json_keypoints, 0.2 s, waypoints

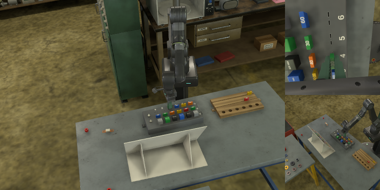R 520 -92 79, 0 0 -100, -97 -24 0, 8. Base. Camera 1976 -102 1406, -76 -8 -64, -2 100 -9
{"arm": {"points": [520.1, -91.7, 199.1, 533.6, -88.4, 79.1, 506.6, -95.0, 79.1]}, "base": [0.0, 0.0, 0.000]}

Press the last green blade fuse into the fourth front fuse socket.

{"arm": {"points": [519.9, -92.3, 195.6, 529.9, -89.9, 75.6, 510.5, -94.7, 75.6]}, "base": [-0.2, -0.1, 0.000]}
